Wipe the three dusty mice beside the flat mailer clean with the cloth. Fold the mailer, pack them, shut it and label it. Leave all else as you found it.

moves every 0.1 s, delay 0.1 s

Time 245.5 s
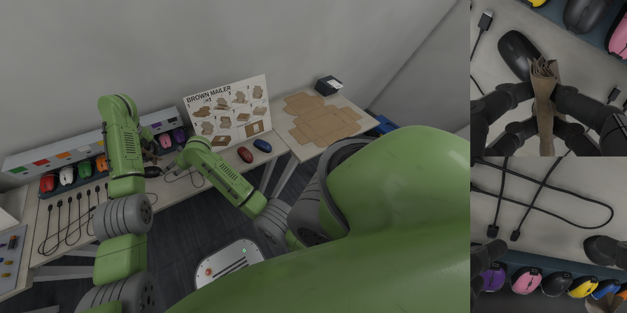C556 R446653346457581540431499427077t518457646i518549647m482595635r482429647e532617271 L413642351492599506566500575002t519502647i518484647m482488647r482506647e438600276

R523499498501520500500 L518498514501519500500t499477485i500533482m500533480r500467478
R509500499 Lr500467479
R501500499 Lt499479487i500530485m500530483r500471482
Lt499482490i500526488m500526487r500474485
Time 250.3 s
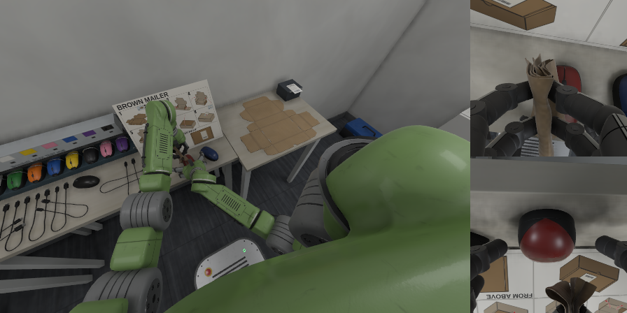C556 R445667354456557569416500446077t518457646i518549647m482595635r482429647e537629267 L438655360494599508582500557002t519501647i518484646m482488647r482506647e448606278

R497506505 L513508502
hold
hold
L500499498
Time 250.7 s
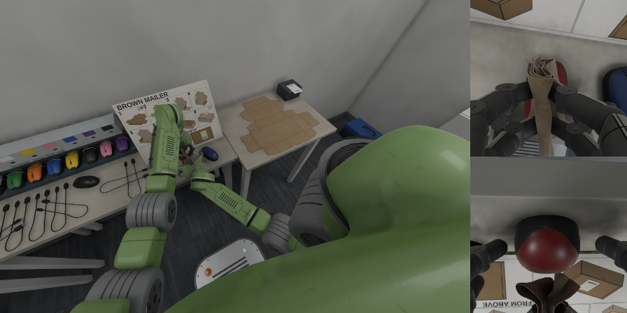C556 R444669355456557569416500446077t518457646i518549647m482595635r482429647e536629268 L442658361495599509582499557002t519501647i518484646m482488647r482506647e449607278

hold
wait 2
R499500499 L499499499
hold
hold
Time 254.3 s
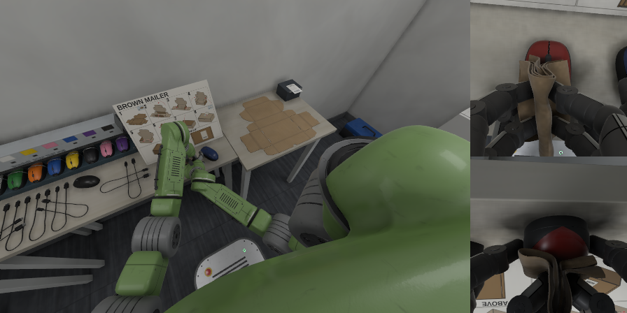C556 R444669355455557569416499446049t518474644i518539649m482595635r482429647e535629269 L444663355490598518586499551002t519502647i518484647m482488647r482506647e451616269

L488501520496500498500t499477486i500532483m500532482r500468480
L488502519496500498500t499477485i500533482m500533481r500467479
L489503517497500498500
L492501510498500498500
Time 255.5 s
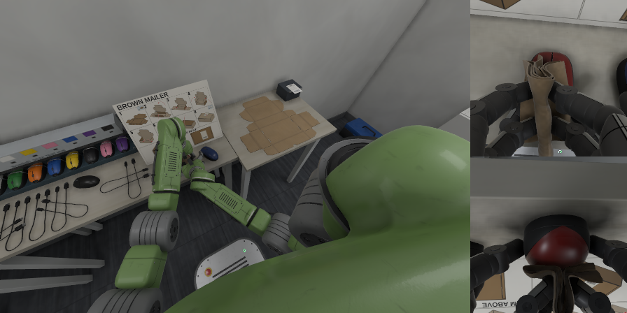C556 R444669355455557569416499446049t518474644i518539649m482595635r482429647e535629269 L442663355490598519586498551002t519501647i518484646m482488647r482506647e450617266

L506508496
L503505504498500499500
L498503512496500498500
L492502518496500498500
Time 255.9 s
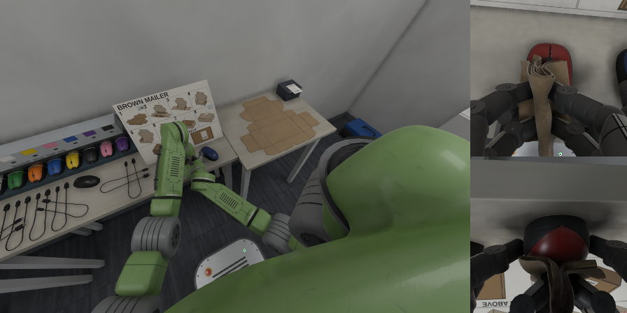C556 R444669356455557569416499446049t518474644i518539649m482595635r482429647e535629269 L444663355490598519586499551002t519501647i518484646m482488646r482506647e451616269

L489502521496500498500
L489503519496500498500
L490503517497500498500
L492501510
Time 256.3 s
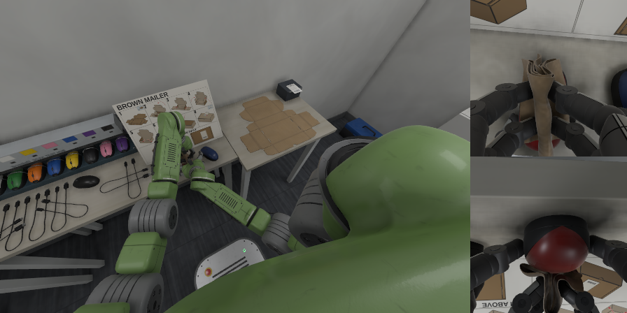C556 R444669355455557569416499446049t518474644i518539649m482595635r482429647e535629268 L440663362493599512586500551002t519501647i518484646m482488647r482506647e448608279

L495499499
L499498489502500501500
L505499483504500502500
L510502480504500502500
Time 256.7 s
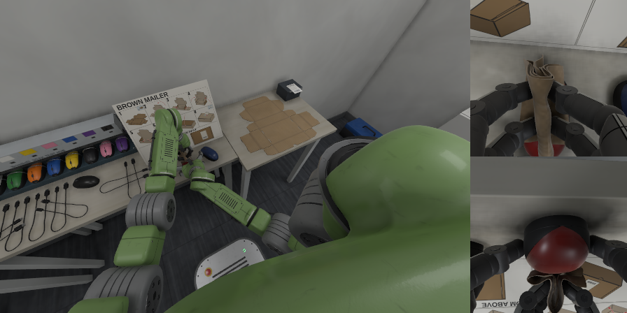C556 R444669355455557569416499446049t518474644i518539649m482595635r482429647e536629268 L439663362493599513586500551002t519501647i518484646m482488647r482506647e448611276

L513504480504500502500
L513507482504500502500
L510509486503500502500
L504508493
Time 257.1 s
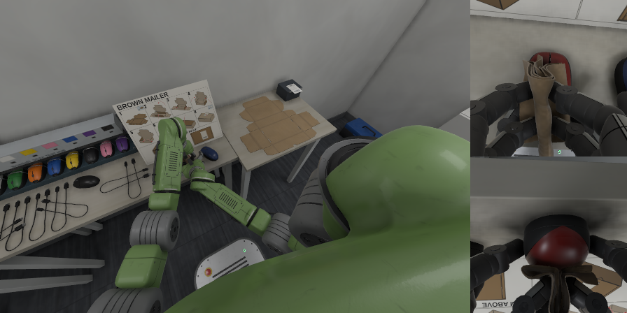C556 R444669355455557569416499446049t518474644i518539649m482595635r482429647e535629269 L443663355490598520586499551002t519501647i518484646m482488646r482506647e451617267

L498505503498500499500
L496504507497500498500
L496504505
hold
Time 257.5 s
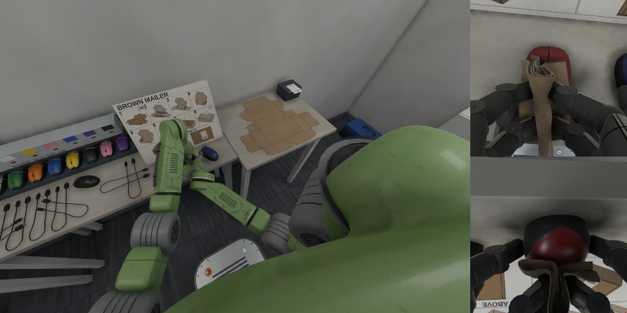C556 R444669356455557569416499446049t518474644i518539649m482595635r482429647e535629269 L443663356491598518586499552002t519501647i518484646m482488646r482506647e450615270

hold
Rt500490501i500508500
Rt500475500i500517499
Rt500470500i500521499
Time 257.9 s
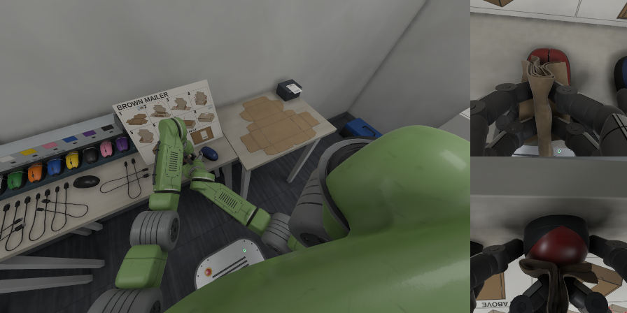C556 R444669355456557569416499446065t518465645i518545649m482595635r482429647e535629269 L442663356491598518586499552002t519501647i518484646m482488646r482506647e450615270

Rt500482500i500512499
Rt500500501i500499499
Rt500507502i500494499
Rt500508501i500493499
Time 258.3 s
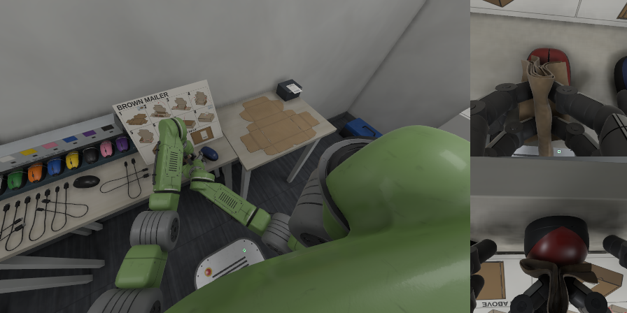C556 R444669355456557569416500446086t518451646i518553648m482595635r482429647e535629269 L442663356491598518586499552002t519501647i518484646m482488646r482506647e450615270

Rt500506500
hold
Rt500503500
hold
hold
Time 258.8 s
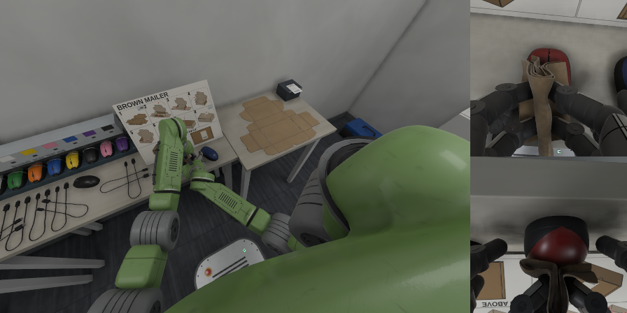C556 R444669355456557569416500446076t518458646i518550647m482595635r482429647e535629269 L442663356491598518586499552002t519501647i518484646m482488646r482506647e450615270

R502491493498501499500t500499500 L494485504499499500500
R504483487497503498500t500499500 L487467506499497500500
R505478483496504497500 L474460501499492499500
R505478483494504496500 L463469489498487499500t499482490i500525489m500526487r500475486
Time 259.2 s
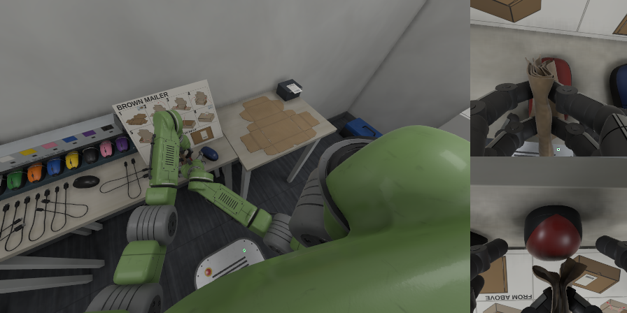C556 R446664351459561568414500449077t518457646i518550647m482595635r482429647e537627267 L437654357491598516583499556002t519501647i518484646m482488647r482506647e448610272

R505477483491503495500 L455476482497483498500t499488494i500516494m500517493r500483492
R504477485487502493500 L453481480497482498500t499486493i500520492m500520491r500480490
R504480488485501491500 L453483480496481498500t499484491i500523490m500524489r500477487
R504483491485500491500 L456484481496482498500t499482489i500526488m500527486r500474485
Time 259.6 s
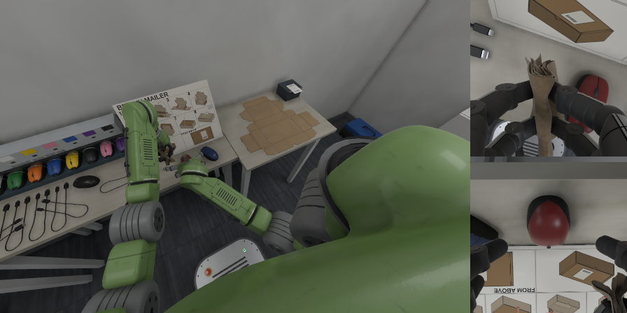C556 R448655345467574559412500452077t518457646i518550647m482595635r482429647e534622269 L418645350491599509566499575002t519502647i518484647m482488647r482506647e440605272

R503490494490500494500 L472489488498489498500t499479488i500529486m500529484r500471483
R501495498495500498500 L490495495t499481489i500527487m500527486r500473484
R501499499 Lt499484491i500523490m500523489r500477487
L502499499499500501500t500488494i500517494m500517493r500483492
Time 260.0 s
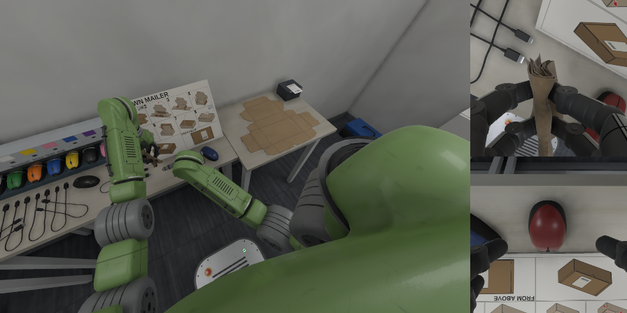C556 R449653344471581551413500452077t518457646i518550647m482595635r482429647e531619271 L411642347492599507559499581002t519501647i518484647m482488647r482506647e437603271

hold
hold
hold
hold
R515497503497496496500 L503504500501487499500
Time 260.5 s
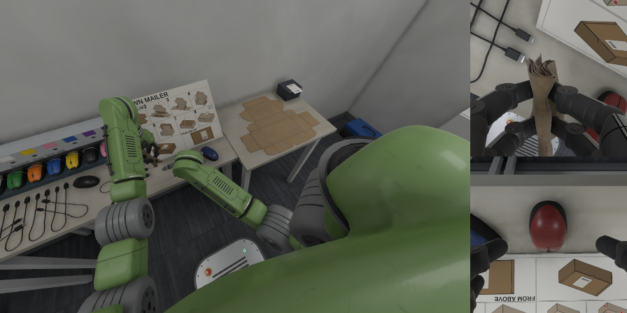C556 R449653344471581551413500452077t518457646i518550647m482595635r482429647e531619271 L411642347491599506559500581002t519502647i518484647m482488647r482506647e437602272

R529495508493492492500 L506508500501474498500
R536493512491489490500e500497507 L507511501500467497500e501504503
R536493512491489489500 L507511502500467497500
R536493513491489489500e494500514 L507511501500467497500e500501504
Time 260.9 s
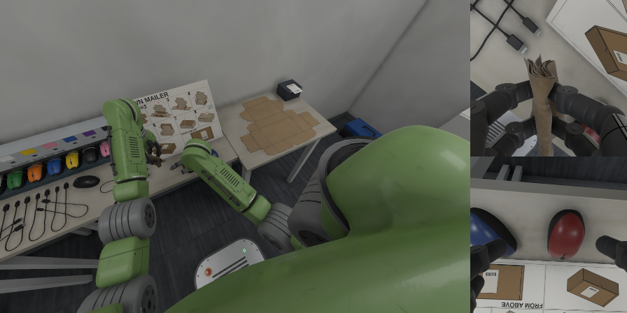C556 R460651347475588540419504441077t518457646i518550647m482595635r482429647e531617273 L413646347493600504527499596002t519502647i518484647m482488647r482506647e437604273

R535493514491489489500 L506510501500467497500
R535494513491489489500 L506511500500468496500
R535494512491490489500 L506512501501468496500
R536494509492490490500 L506517500501468497500
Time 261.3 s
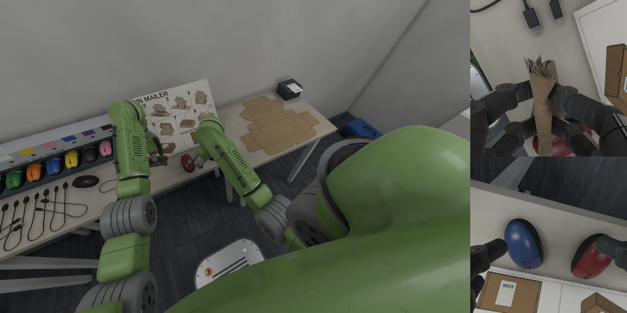C556 R475648352483595525430507429077t518457646i518550647m482595635r482429647e529613279 L416650348497600501481499598002t519502647i518484647m482488647r482506647e437606275

R534494506493491491500 L506522500500470497500
R522496502495494493500 L505528500500480498500
L502530499500490499500
L500528499
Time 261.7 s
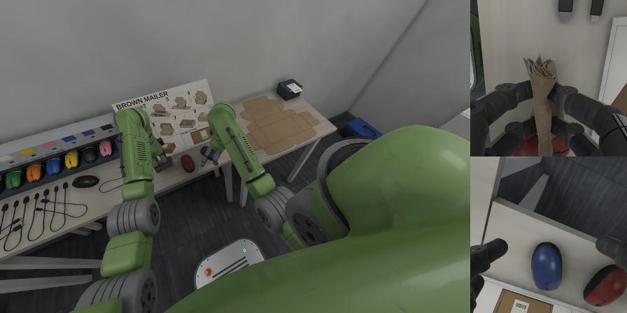C556 R486647354492598515439507421077t518457646i518550647m482595635r482429647e529610282 L418660348500600500449500586002t519502647i518483647m482488647r482506647e437612274

L499523499
L500520499
L500517499
L501511499
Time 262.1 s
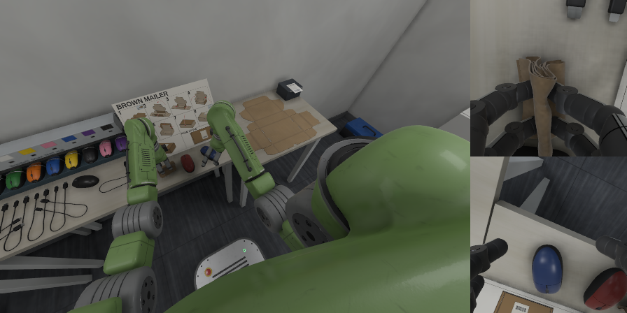C556 R486647354492599515439507421077t518457646i518550647m482595635r482429647e529610282 L418670348500600500447500585002t519502647i518483647m482488647r482506647e438616274

hold
Lt500487493i500519492m500519491r500481490
Lt500485491i500522490m500522489r500478488
Lt500483490i500525489m500525487r500475486
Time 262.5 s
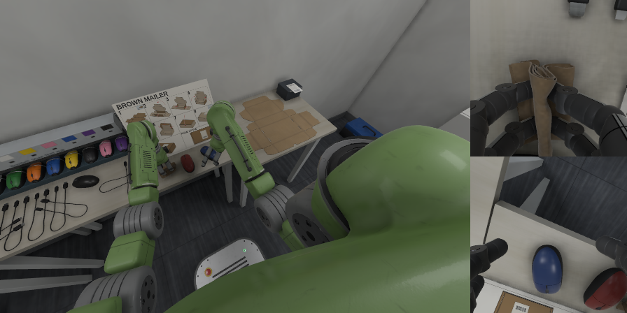C556 R486647354492598515439507421077t518457646i518550647m482595635r482429647e529610282 L418671349500600500448500585002t519502647i518484647m482488647r482506647e437616274

Lt500481489i500528487m500528486r500473484
L500499499t500480488i500529486m500529484r500471482
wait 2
L500500499
hold
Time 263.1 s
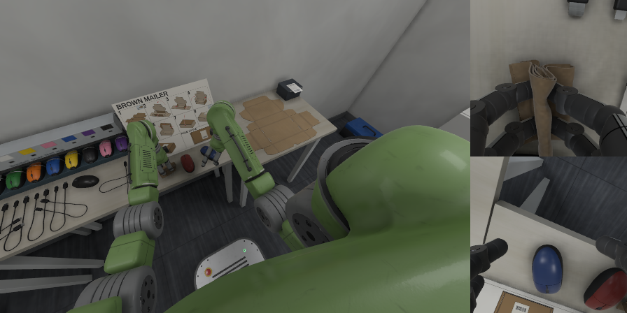C556 R486647354492598515439507421077t518457646i518550647m482595635r482429647e529610282 L418671349500600500448500585002t519502647i518484647m482488647r482506647e437616274

L500499499
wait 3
Lr500472483
Lt500491494i500519492m500518491r500483490
Lt500516500i500497499m500494499r500510499
Lt500534500i500479500m500475500r500531500
Lt500533500i500473501m500470500r500535500
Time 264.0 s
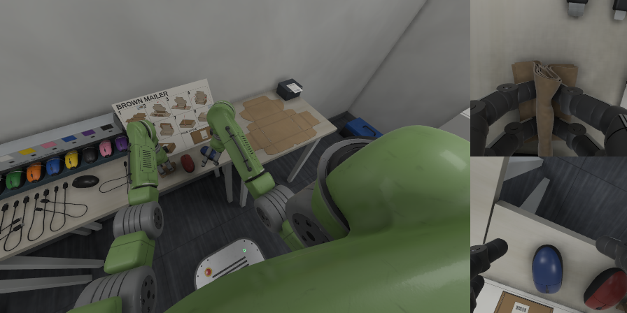C556 R486647354492598515439507421077t518457646i518550647m482595635r482429647e529610282 L418671349500600500448500585021t519517647i518481646m482482646r482515646e438616274

Lt500525499
Lt500510500i500490500m500489500r500512500
Lt500504500i500496500m500497500r500503500
Li500499500
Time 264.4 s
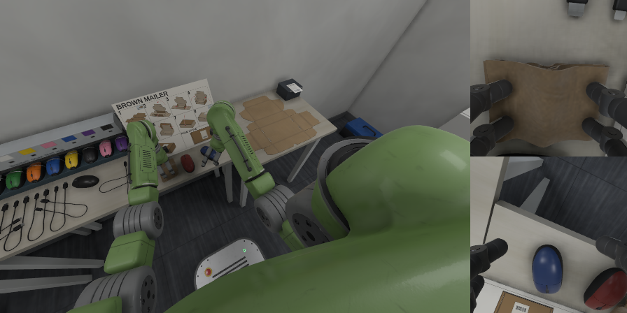C556 R486647354492598515439507421077t518457646i518550647m482595635r482429647e529610282 L418671349500600500448500585065t519541647i518460647m482459647r482541647e438616274

hold
L500498499
L500489498
L501478498
L501469498
L501466499
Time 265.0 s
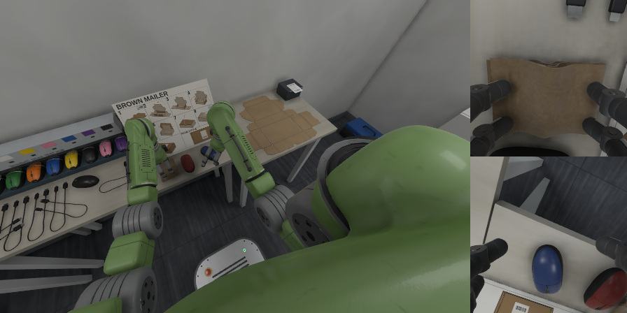C556 R486647354492599515439507421077t518457646i518550647m482595635r482429647e529610282 L418665348500600501448499585066t519541647i518460647m482459647r482541647e438614274

L500465499
L500467499
L500478499
hold
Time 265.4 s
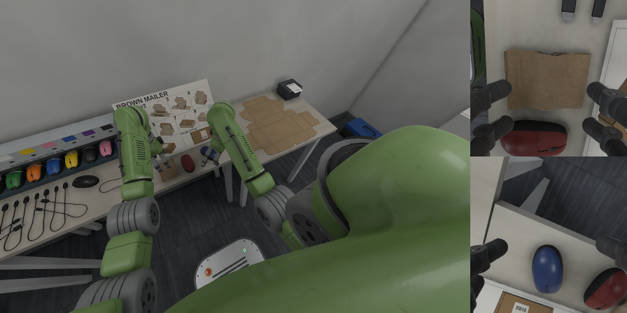C556 R486647354492599515439507421077t518457646i518550647m482595635r482429647e529610282 L418652348500600501448499585066t519541647i518459647m482459647r482541647e437608275

hold
L500499499
hold
B500497500
B499490500
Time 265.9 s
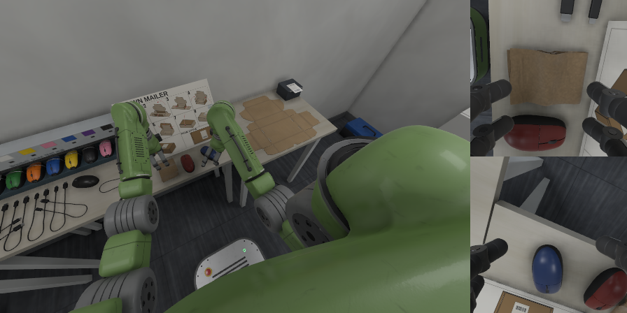C556 R486647354492598515439507421077t518457646i518550647m482595635r482429647e529610282 L418651348500600500448500585066t519541647i518460647m482459647r482541647e437607276

B498482500
B497474500
B497466500
B496459500
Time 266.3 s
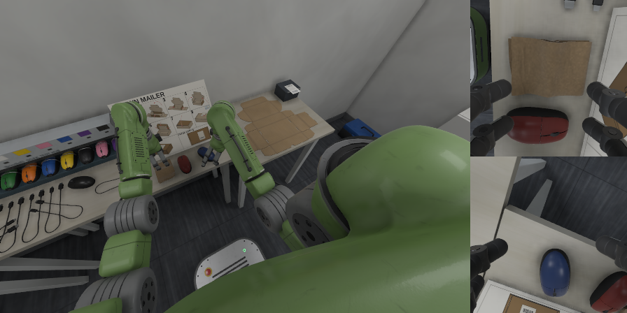C556 R486647354492599516439508421077t518457646i518550647m482595635r482429647e532610283 L419651348500600500448500585066t519541647i518460647m482459647r482541647e440607277

B496453501
B495448501
B495443500
B494439500
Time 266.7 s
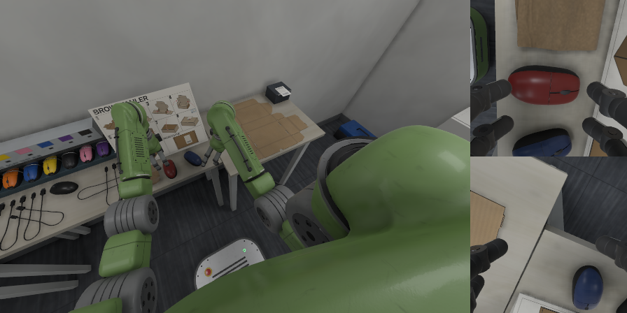C556 R486647354492599515439508421077t518457646i518550647m482595635r482429647e533610283 L418651348500600500448500585066t519541647i518460647m482459647r482541647e441607277

B494435500
B494432501
B494430500
B493429501
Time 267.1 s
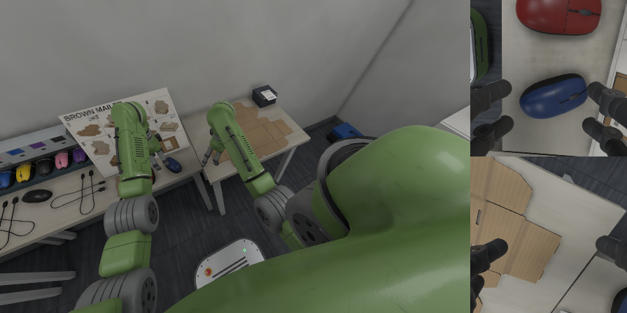C556 R486647354492598515439508421077t518457646i518550647m482595635r482429647e533610284 L418651348500600500448500585066t519541647i518460647m482459647r482541647e441607277

B493430500
B493431501
B494433500
B494436501
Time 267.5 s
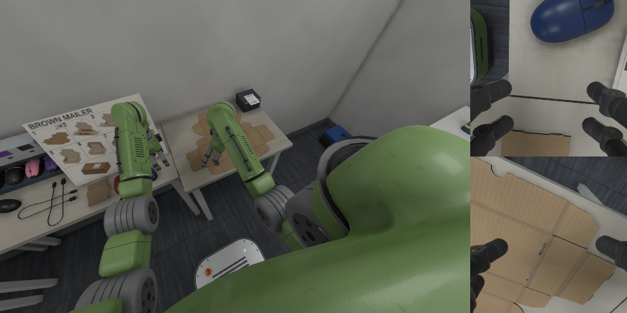C556 R486647354492598515439507421077t518457646i518550647m482595635r482429647e532610283 L418651348500600500448500585066t519541647i518460647m482459647r482541647e440607277

B495440500
B495445500
B495450500
B496456501
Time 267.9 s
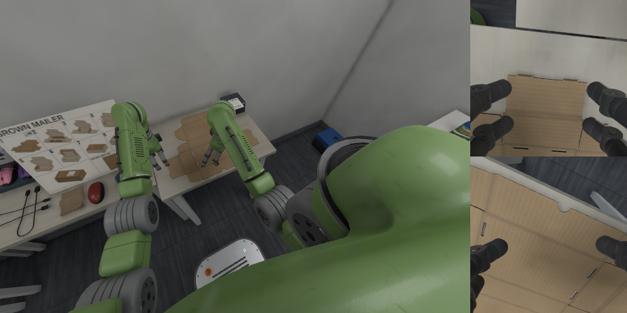C556 R485647354492599515439507421077t518457646i518550647m482595635r482429647e531610282 L418651348500600500448500585066t519541647i518460647m482459647r482541647e439607276

B497462500
B497469500
B497477500
B498485500
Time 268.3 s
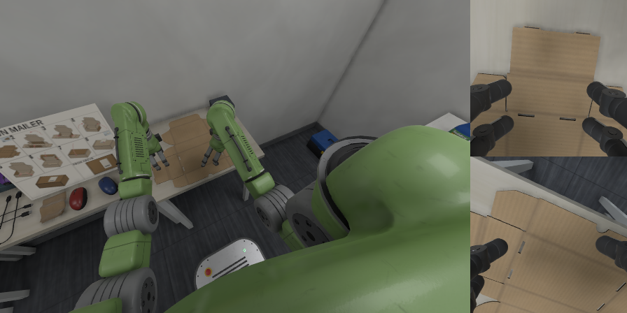C556 R485647354492598515439507421077t518457646i518550647m482595635r482429647e529610282 L417651348500600500448500585066t519541647i518460647m482459647r482541647e437607275

hold
hold
hold
hold
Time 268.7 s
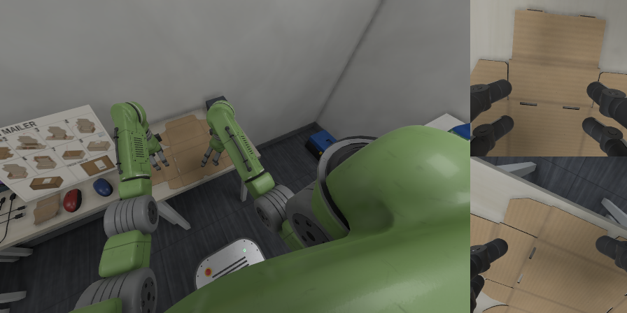C556 R485647354492598515439507421077t518457646i518550647m482595635r482429647e529610282 L418651348500600500448500585066t519541647i518460647m482459647r482541647e437607275

hold
hold
R499502510500502502500t500481501i500517500m500472512r500504500 L500501504502491499500t500504500i500495500m500495500r500505500
R495505520500505504500t500473501i500523500m500478512r500498500e492508518 L497504509504482497500t500510500i500490500m500490500r500510500e498502503
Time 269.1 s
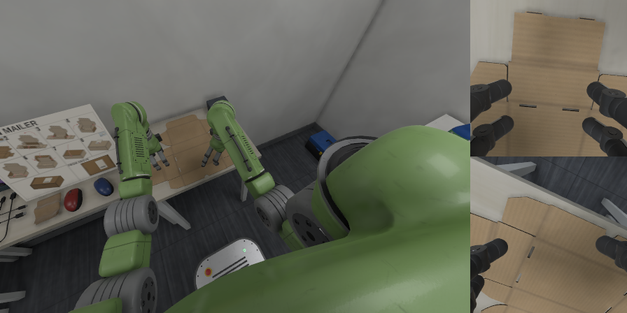C556 R486647354492598515439507421078t518456646i518550647m482594636r482430647e529610283 L418651348500600501447500585066t519541647i518459647m482459647r482541647e437608276

R492508526500506505500t500475500i500521499m500485508r500496500 L496506512505478496500t500515500i500485500m500485500r500515500
R492508526501506505500t500486499 L496506512505478495500t500517500i500483500m500483500r500517500
R493506526501506504500r500498500 L497504512506477495500t500517500i500482500m500482500r500518500
R494506525501506504500 L497505511506477496500t500514500i500482499m500482499r500518499
